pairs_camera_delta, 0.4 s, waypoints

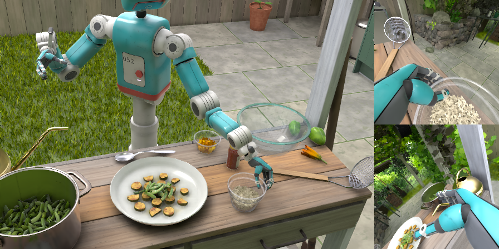R -406 -174 1296, 77 50 -40, -63 51 -58, 63, tips 10 -8 81, 14 69 82, 3 70 83, -8 70 80, -19 69 68. L 228 185 1256, -9 95 -29, -97 -15 -20, 14, tips 10 -18 82, 14 -41 83, 3 -43 83, -8 -43 80, -19 -43 72. Camera 919, 6 -82 -57

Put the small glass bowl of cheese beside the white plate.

R: position x=+0 y=+0 z=+0 rotation rx=-0.1 ry=+0.0 rz=+0.0 | L: position x=+0 y=+3 z=+2 grip=-14 thumb thumb_x=+0 thumb_y=-7 thumb_z=+0 index index_x=+0 index_y=+9 index_z=-1 middle middle_x=+0 middle_y=+9 middle_z=+0 ring ring_x=+0 ring_y=+9 ring_z=+0 little little_x=+1 little_y=+8 little_z=+0
